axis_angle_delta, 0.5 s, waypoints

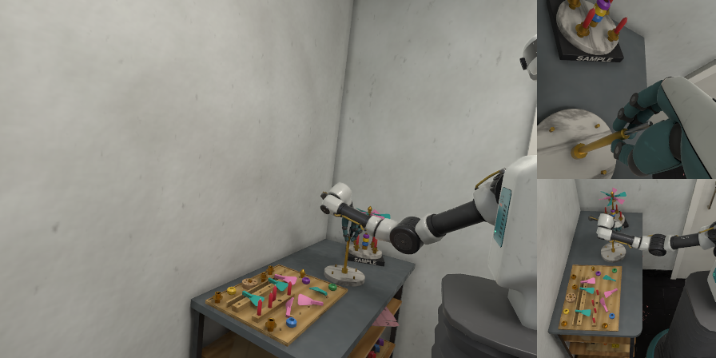R 473 -561 174, 0 0 -100, -47 -89 0, 7, tips 16 36 123, 25 58 125, 6 58 124, -11 43 56, -22 42 51. Base. Camera 205 742 545, 46 -88 -12, -88 -47 9

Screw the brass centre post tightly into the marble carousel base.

position: -0.1 -0.2 -0.1; rotation: 0.01 0.00 1.00 56.5; gripper: 0.4; thumb: -0.1 0.2 -0.1; index: 0.0 -0.2 0.0; middle: 0.0 0.0 0.0; ring: 0.0 0.0 0.0; little: 0.1 0.0 0.0
base: 0.0 0.0 0.0
